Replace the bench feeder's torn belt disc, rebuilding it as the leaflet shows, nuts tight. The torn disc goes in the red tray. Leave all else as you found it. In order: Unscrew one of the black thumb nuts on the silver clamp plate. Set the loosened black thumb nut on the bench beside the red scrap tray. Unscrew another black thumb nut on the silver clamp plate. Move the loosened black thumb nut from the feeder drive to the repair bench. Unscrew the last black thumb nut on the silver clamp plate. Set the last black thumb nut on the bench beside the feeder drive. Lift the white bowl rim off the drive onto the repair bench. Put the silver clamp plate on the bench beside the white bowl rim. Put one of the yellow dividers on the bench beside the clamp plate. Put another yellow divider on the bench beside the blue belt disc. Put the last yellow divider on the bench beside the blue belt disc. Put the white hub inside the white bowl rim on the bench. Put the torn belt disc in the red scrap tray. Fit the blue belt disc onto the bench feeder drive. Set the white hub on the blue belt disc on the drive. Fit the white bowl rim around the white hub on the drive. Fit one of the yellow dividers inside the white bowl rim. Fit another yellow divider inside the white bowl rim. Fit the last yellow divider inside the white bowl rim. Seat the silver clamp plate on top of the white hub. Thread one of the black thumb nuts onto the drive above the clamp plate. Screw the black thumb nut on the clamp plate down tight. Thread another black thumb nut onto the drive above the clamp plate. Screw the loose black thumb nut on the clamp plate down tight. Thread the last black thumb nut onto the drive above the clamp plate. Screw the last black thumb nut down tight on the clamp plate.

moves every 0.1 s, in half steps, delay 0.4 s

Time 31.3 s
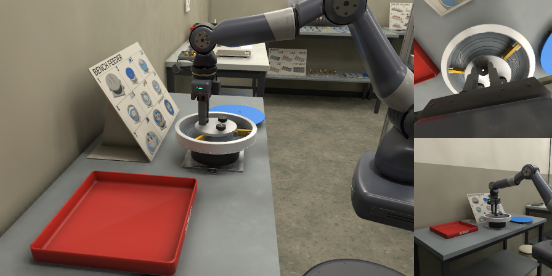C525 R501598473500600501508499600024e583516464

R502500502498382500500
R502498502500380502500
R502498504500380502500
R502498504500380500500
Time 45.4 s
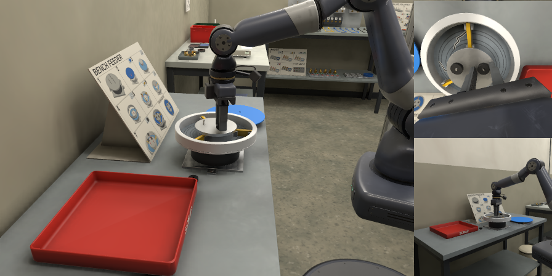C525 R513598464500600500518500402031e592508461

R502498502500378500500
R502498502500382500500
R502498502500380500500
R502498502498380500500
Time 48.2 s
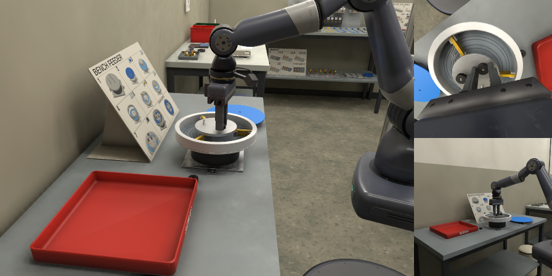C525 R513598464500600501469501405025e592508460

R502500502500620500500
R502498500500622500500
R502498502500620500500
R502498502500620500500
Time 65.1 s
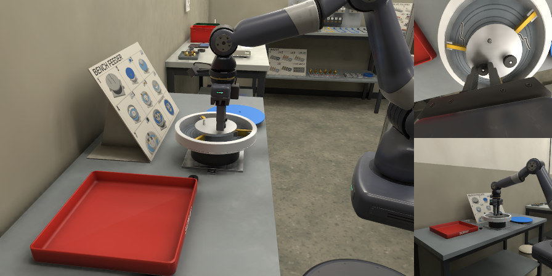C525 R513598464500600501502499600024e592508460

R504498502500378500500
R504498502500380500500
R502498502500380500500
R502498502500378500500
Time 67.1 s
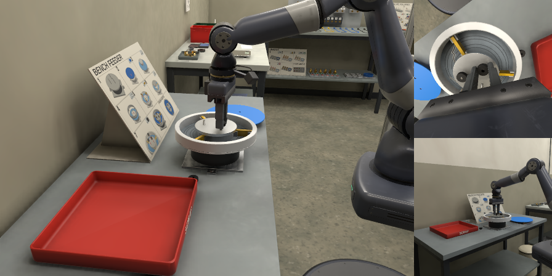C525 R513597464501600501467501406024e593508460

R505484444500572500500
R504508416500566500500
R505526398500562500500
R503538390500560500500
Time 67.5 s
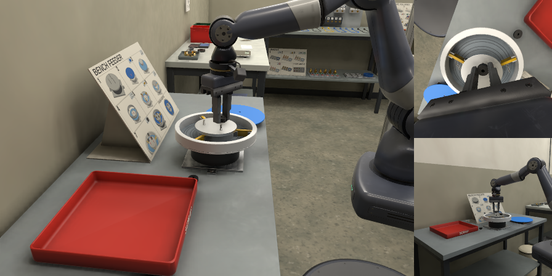C525 R513592462501600501423501436024e594507460

R503546392498560500500
R503554394498560500500
R505562402500562500500
R504570412500566502500
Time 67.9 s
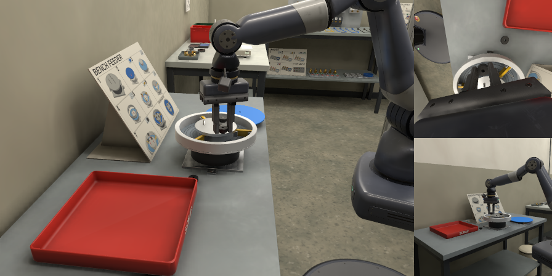C525 R513595444501600501402501480024e594507454

R503574438498570502500
R502572466498578500500
R501556488500586500500
R502538498500590500500
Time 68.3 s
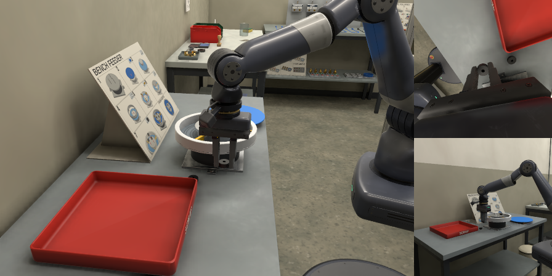C525 R513607421501600501403500526024e589512444

R502524500500572500500
R502516502500546500500
R502508502500522500500
hold
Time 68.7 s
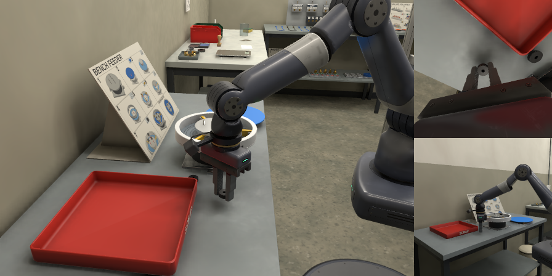C525 R514622414500600500435500576024e583518438

R502502502500500500500
hold
R502502502500500500515
R502502502500500500509
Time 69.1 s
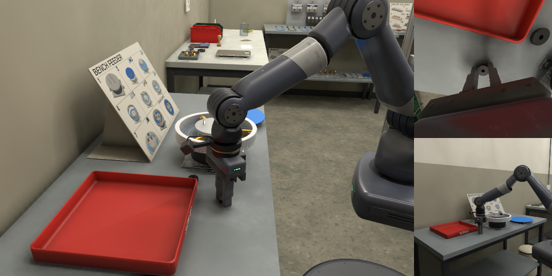C525 R514624414500600500460500592024e582519437

hold
hold
R502496502500502500500
R502492502500514500500
R502484500500528500500
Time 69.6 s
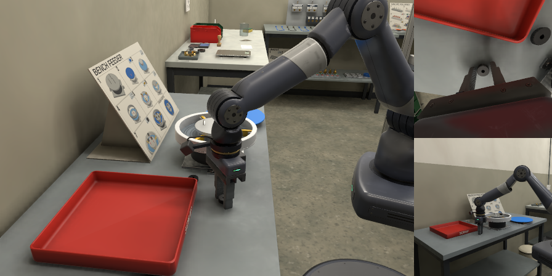C525 R514625414500600500461500592036e582520437

R502478500500554500500
R502470502500576500500
R503450512500582500500
R503428526500584500500
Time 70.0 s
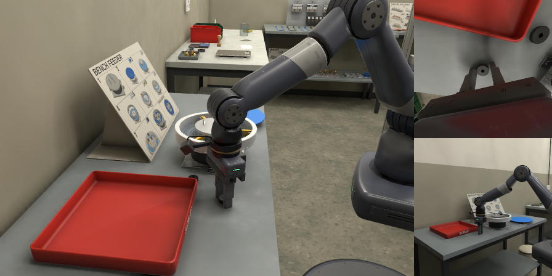C525 R514624414500600500465500594033e582519437

R503420554500588500500
R502422582500594500500
R503430602500596500500
R503438608500598500500
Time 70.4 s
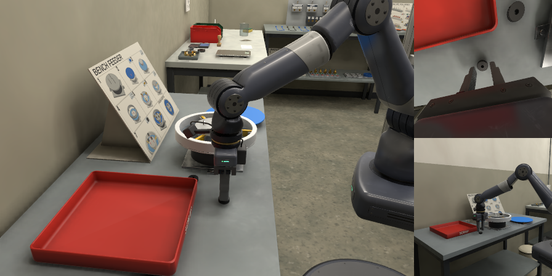C525 R514617415500600500513500599033e584517439

R502446612502600498500
R502454616502600498500
R502462616500600500500
R504468618500602500500
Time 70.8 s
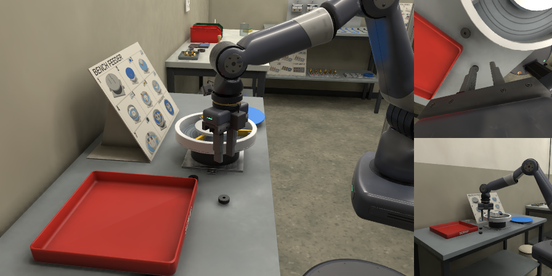C525 R514601431499600500574501568033e592509447

R504480614502600500500
R503496602502596500500
R502520572502590500500
R502538540502586498500
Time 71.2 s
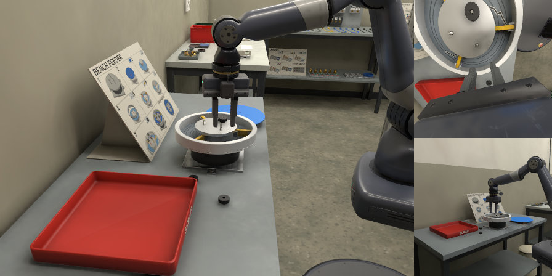C525 R514591456500600500600500499033e596506457

R501540514500590498500
R500530504500592500500
R502520500502576502500
R504512500502556500500
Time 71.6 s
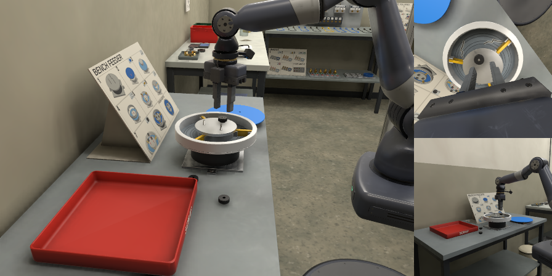C525 R515590477500600500574500433033e596506465

R502504500500530500500
hold
hold
hold
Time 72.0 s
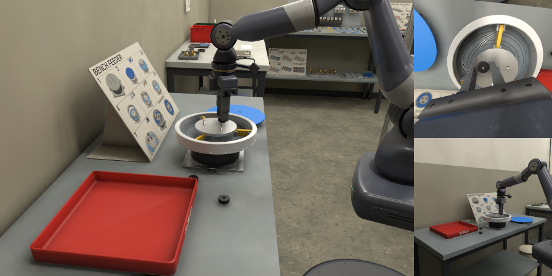C525 R515597479500600500520500402033e593508466

R502498500500500500467
hold
hold
hold
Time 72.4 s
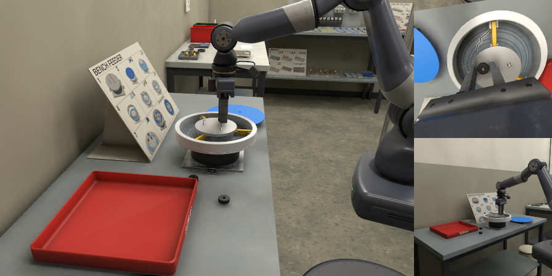C525 R515598479501600500507500400033e593508466

R502500500500472500500
R502500500500424500500
R502500500500392502500
R502500500500382502500
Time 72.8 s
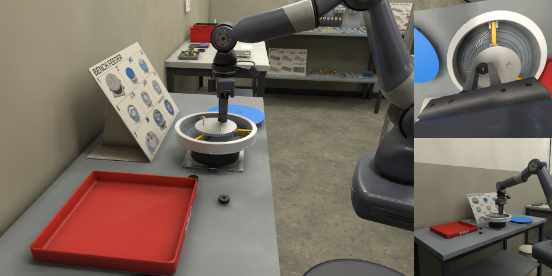C525 R515598479501600500506500400024e593508466

R502500500500380500500
R502500500500380500500
R502500500500378500500
R502500500498380500500
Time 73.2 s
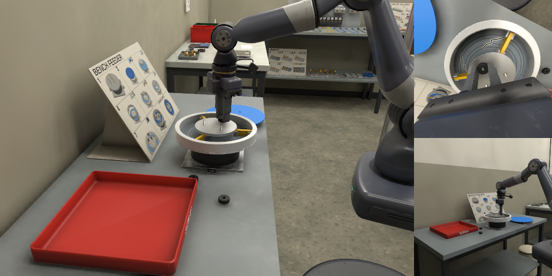C525 R515598479500600501561500420024e593508466

R502500500498380500500
R502500500500380500500
R502500500500380500500
R502500500500380500500
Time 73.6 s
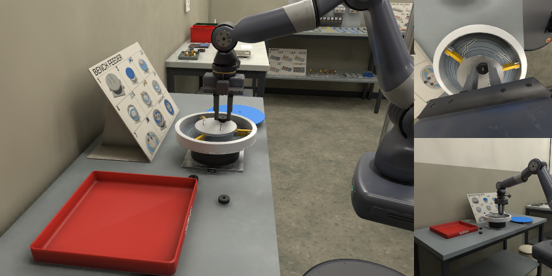C525 R515598479500600501600500498024e593508466

R502500500498380500500
R502500500498378500500
R502500500500380500500
R502500500500380500500
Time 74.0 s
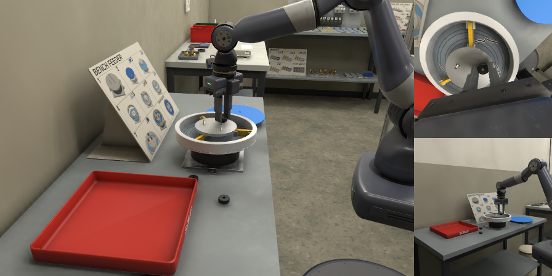C525 R515598479500600501564499577024e593508466

R502500500498382500500
R502500500498380500500
R502500500498380500500
R502500500498378500500
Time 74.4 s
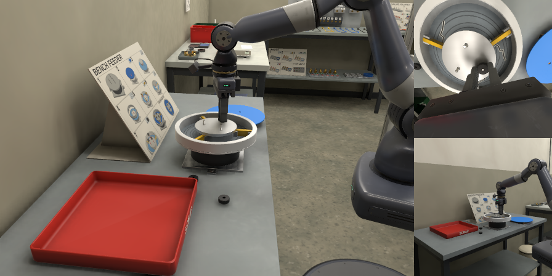C525 R515598479500600501480499598024e593508466

R502500500498382500500
R502500500498382500500
R502500500498380500500
R502500500500380500500
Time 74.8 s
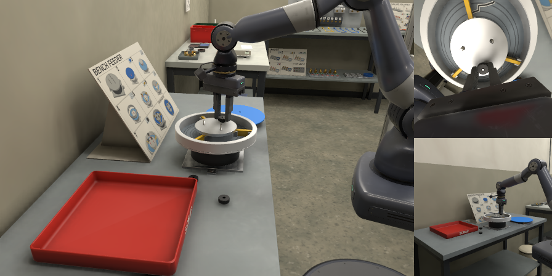C525 R515598479500600501411500545024e593508466

R502500500500380500500
R502500500500380500500
R502500500500406500500
R502502500500454500500
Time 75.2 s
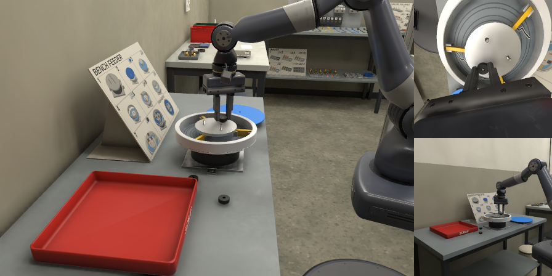C525 R515598479500600500409500459024e593508466

hold
hold
R502502500500550500514
R502502500500600500507
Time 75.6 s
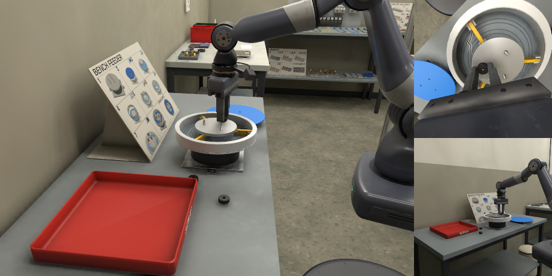C525 R515598479500600501458501409024e593508466

R502500502500620500500
R502498502500620500500
R502498500500620500500
R502498500500622500500
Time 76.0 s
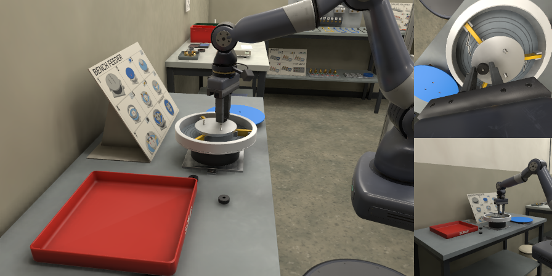C525 R515598479500600501441501419034e593508466

R502498500500620500500
R502498502500620500500
R502498502500620500500
R502498500500620500500
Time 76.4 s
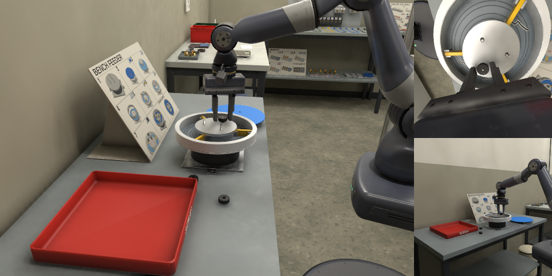C525 R515598479500600500400500495031e593508466

R502498500500620500500
R502498500500620500500
R502498500500620498500
R502498500500620498500
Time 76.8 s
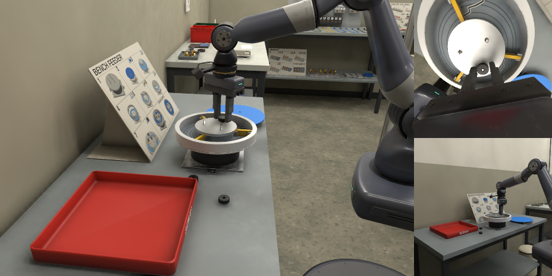C525 R515598479500600500434500575031e593508466

R502500502500620500500
R502500502500620500500
R502498500500620500500
R502498500500618500500
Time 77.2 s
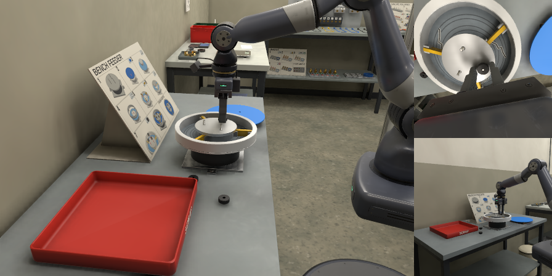C525 R515598479500600500518500598031e593508466

R502498500502620500500
R502498500502620500500
R502498500500620500500
R504498502500620500500
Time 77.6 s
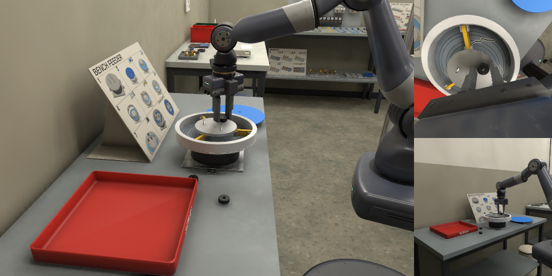C525 R515598479500600500588500547031e593508466

R502500502500620500500
R502500500500620500500
R502498500500620500500
R502498500502612500500
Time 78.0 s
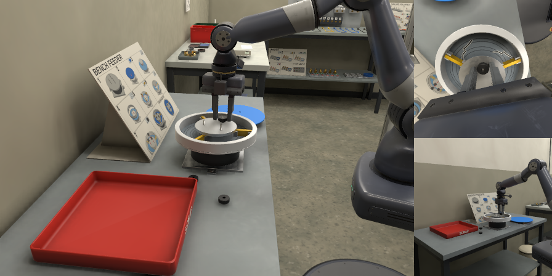C525 R515598479501600501596500472031e593508466

R502498500502570500500
hold
hold
R502498502500500500500
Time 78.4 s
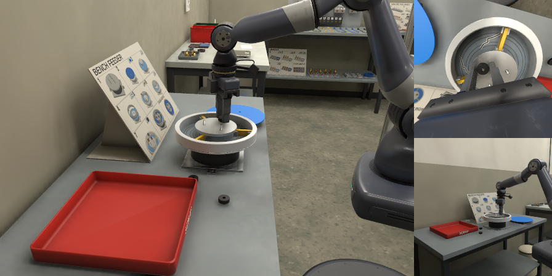C525 R515598479501600500527500404031e593508466

hold
R502500500500492500469
R502500500500450502500
R502498500498406502500
R502498500500384500500
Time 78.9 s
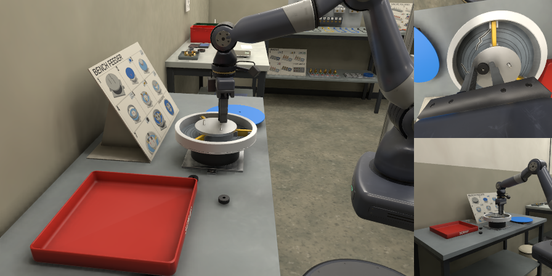C525 R515598479501600501507501400031e593508466

R502498500500380500500
R502498500498380500500
R502498500498380500500
R502498500498380500500
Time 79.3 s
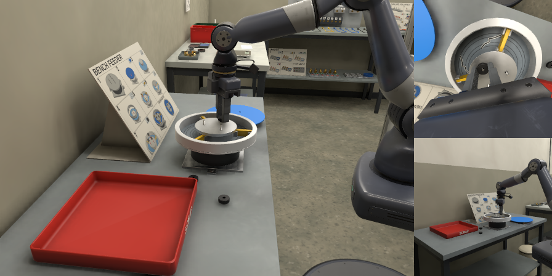C525 R515598479500600500542500409025e593508466

R502498500498378500500
R502498502498378500500
R502500502500380500500
R502500500500380500500
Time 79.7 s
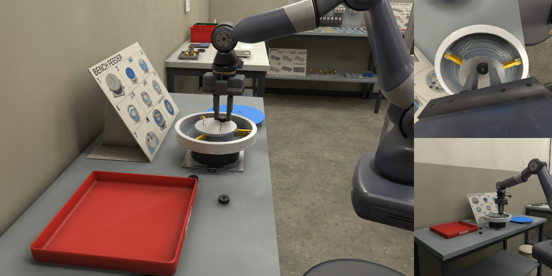C525 R515598479500600501599500486025e593508466

R502500500500380500500
R502500500498380500500
R502500500498380500500
R502500500498380500500
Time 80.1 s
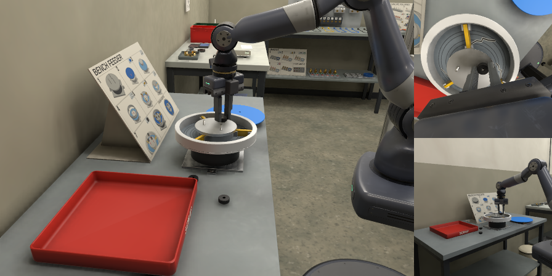C525 R515598479500600501580500560025e593508466

R502500500498380500500
R502500500498380500500
R502500500498380500500
R502500500498380500500
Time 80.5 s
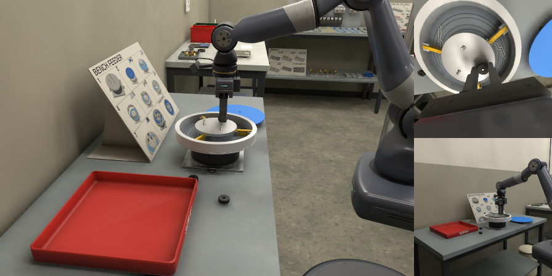C525 R515598479500600501502499600025e593508466

R502500500498380500500
R502500500498380500500
R502500500498380500500
R502500500500380500500
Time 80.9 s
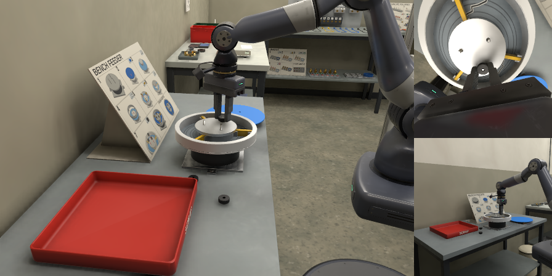C525 R515598479500600501416499555025e593508466

R502500500500380500500
R502500500500380500500
R502500500500388500500
R502500500500430500500
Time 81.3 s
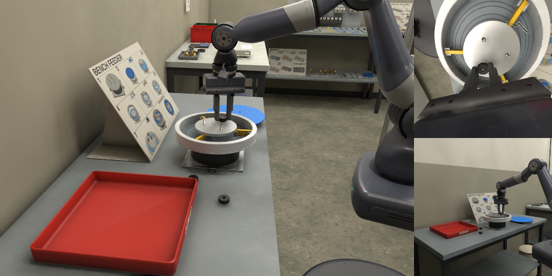C525 R515598479500600500405500469025e593508466

R502500500500474500500
hold
hold
R502500500500550500514
